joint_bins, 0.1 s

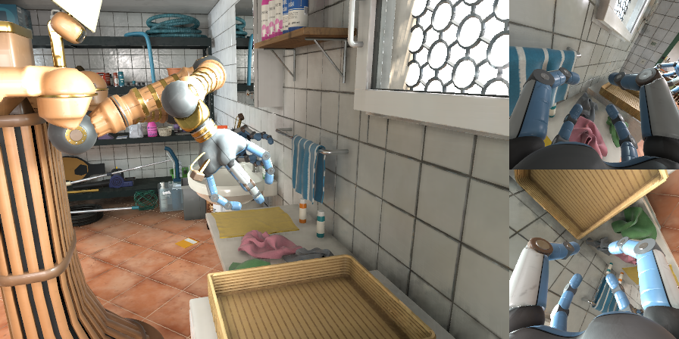R joints -15 111 85 131 102 96 -27, 520 -561 329, 57 0 -82, 0 100 0, 80, tips 0 -50 179, 50 0 179, 0 50 179, -50 0 179. L joints 43 87 -102 121 -29 -19 -93, 695 -123 343, 48 -87 -4, -36 -24 90, 79, tips 0 49 179, 50 0 179, 0 -49 179, -50 0 179. Torso joints 280. Base. Camera 264 -1393 611, 29 92 -25, 95 -31 -1

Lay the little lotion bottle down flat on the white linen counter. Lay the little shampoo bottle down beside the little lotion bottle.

128 128 128 128 128 128 128 104 128 128 128 128 128 128 128 128 128 128 128 128 126 126 125 131 136 112 118 104 128 128 128 128 128 128 128 128 128 128 128 128 129 128 128 128
